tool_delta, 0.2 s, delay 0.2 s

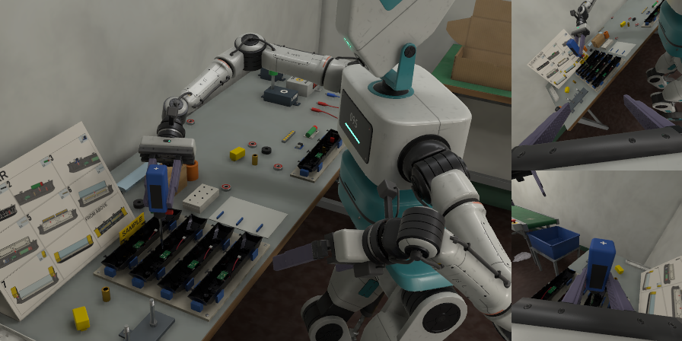R -203 823 1215, -7 44 -90, -100 1 8, 42. L 117 722 879, -53 67 52, 84 34 41, 128. Base. Camera 1009, 1 52 86, 100 -3 0

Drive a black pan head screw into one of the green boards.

R488503509499500500490 L500500500 B500500500
